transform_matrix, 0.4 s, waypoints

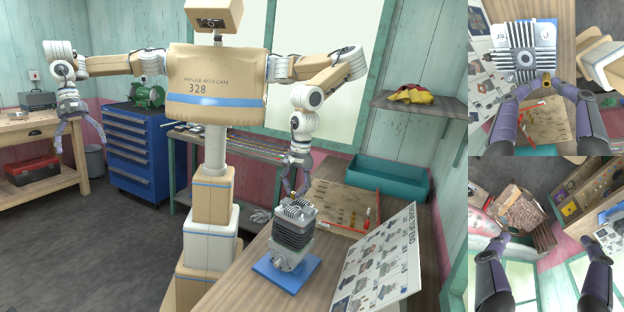R 404 -373 1212, 30 33 -89, -36 91 22, 120, tips 0 -68 146, 0 68 147. L 376 324 1101, 0 1 -100, -55 -83 -1, 12, tips 0 15 146, 0 -13 146. Base. Camera 1174 189 1519, -93 -8 -36, -11 99 6
right matrix: -0.884 -0.355 0.304 0.404 -0.250 0.909 0.335 -0.373 -0.395 0.220 -0.892 1.212; gripper: 0.120; thumb: 0.000 -0.068 0.146; index: 0.000 0.068 0.147
left matrix: 0.834 -0.552 0.004 0.376 -0.552 -0.834 0.006 0.324 0.001 -0.007 -1.000 1.101; gripper: 0.012; thumb: 0.000 0.015 0.146; index: 0.000 -0.013 0.146
base: 0.000 0.000 0.000

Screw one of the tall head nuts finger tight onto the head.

right matrix: -0.884 -0.355 0.305 0.405 -0.250 0.909 0.335 -0.372 -0.396 0.220 -0.892 1.212; index: 0.000 0.067 0.147
left matrix: 0.836 -0.549 0.005 0.376 -0.549 -0.836 0.005 0.324 0.001 -0.007 -1.000 1.101; gripper: 0.019; thumb: 0.000 0.018 0.146; index: 0.000 -0.017 0.146
